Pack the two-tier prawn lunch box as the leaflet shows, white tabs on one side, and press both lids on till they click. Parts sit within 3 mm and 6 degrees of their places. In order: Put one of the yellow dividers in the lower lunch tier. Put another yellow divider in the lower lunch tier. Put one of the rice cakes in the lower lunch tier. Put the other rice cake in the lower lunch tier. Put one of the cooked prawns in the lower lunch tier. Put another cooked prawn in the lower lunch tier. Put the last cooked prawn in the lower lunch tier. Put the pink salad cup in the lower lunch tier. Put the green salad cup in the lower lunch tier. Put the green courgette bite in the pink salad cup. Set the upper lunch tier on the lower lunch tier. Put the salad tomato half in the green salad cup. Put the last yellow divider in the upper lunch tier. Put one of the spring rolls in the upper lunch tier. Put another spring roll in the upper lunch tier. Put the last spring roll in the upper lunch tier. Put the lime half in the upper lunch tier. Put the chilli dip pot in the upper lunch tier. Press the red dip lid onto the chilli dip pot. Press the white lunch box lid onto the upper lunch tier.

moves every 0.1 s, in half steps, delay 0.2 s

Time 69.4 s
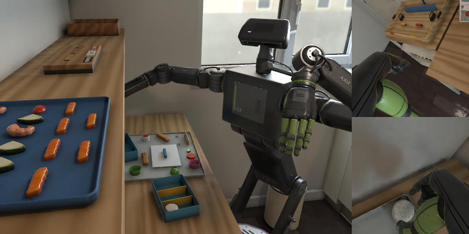C523 R392675593482594471428508569035t515513624i515581625m506544574r490540566l479539559e485605624 L574594422500600500542500591096t515512623i521394624m504394625r487393622l472396602e646587423

R503510501
R503502501501502502500
hold
Rt500505500i500495500
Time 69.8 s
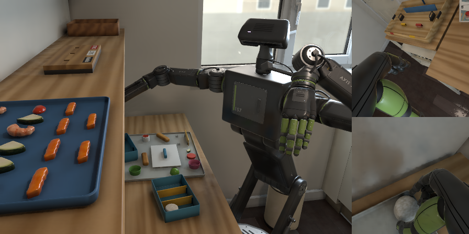C523 R392680593481594471428507569035t515513624i515581625m506544574r490540566l479539559e484606623 L575594422500600500542500591096t515512623i521394624m504394625r487393622l472396602e646587423

R503496501
Rt500505500i500495500
Rt500504500i500494500
Rt500504500i500494500
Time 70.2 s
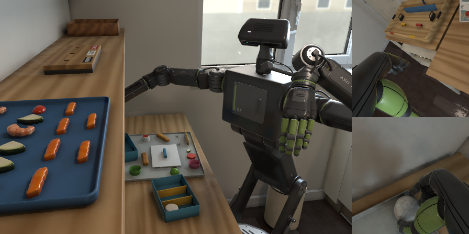C523 R392680593481594471429507570029t515517624i515577626m506544574r490540566l479539559e484606623 L575594422500600500542500591096t515512623i521394624m504394625r487393622l472396602e646587423

Rt500504500i500497500
Rt501503499i501496499
Rt501504499i501495499m500500497r500501498l500500498
Rt500505499i500493499r500500497
